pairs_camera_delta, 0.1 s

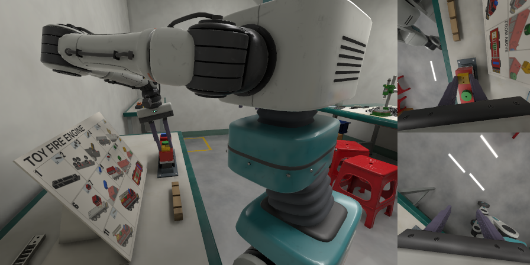R 250 -132 920, 1 95 30, 75 19 -63, 77. L -137 54 751, 19 93 33, -96 24 -11, 34. Base. Camera 395, -1 -95 -30

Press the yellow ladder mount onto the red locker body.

R: position x=+0 y=+0 z=+0 | L: position x=+0 y=+0 z=+0 rotation rx=+0.4 ry=+0.1 rz=-0.3 grip=+12 | base forward=+0 left=+0 turn_left=+0.0
